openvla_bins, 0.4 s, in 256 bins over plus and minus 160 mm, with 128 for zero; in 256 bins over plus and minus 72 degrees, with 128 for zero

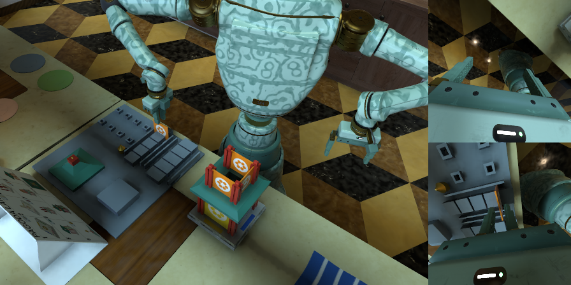R -205 -91 1278, -5 67 74, 60 -57 56, 21. L 414 41 1054, -5 66 75, -97 -20 11, 110. Base. Camera 1009, 5 -67 -74

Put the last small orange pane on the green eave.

126 150 151 128 129 129 48 128 128 128 128 128 128 255 128 128 128
